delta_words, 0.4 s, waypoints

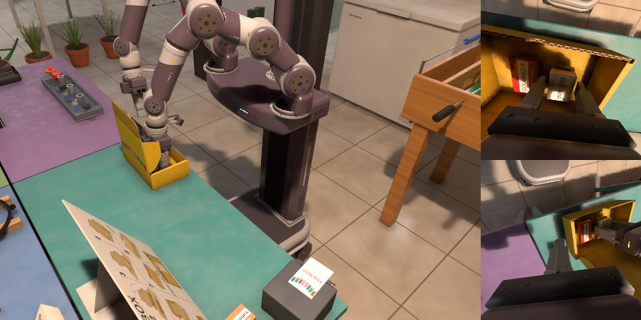R -329 650 1095, 15 94 -31, 58 -34 -74, 0. L -251 733 914, -8 100 -6, 61 0 -79, 57. Base. Camera 765, 1 61 79, 100 -2 0

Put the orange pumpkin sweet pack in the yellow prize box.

R right 0 L right 9 up 44 away 10 tipnear 1 tipleft 1 B500500500
